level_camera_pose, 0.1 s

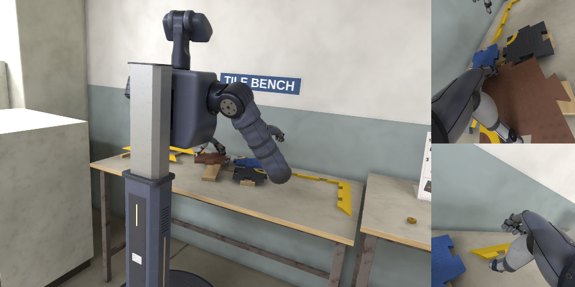R 308 346 1483, 24 87 44, 80 -43 41, 70, tips 15 4 124, 21 89 125, 4 89 126, -12 89 121, -28 91 108. L 3 446 1475, 3 100 -4, -96 1 -27, 96, tips 17 28 114, 21 -117 117, 4 -120 118, -12 -125 110, -27 -107 101. Base. Camera 530, 2 24 97, 100 -6 0
R577587621524587544580457541070t500500500i500500500m500500500r500500500l500500500 L501611619503600496404501473096t500500500i500500500m500500500r500500500l500500500 B500500500

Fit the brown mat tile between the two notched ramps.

Rl500499500 L496610625503600496410502457096t495486505i499526507m500517504r500505503l499497498
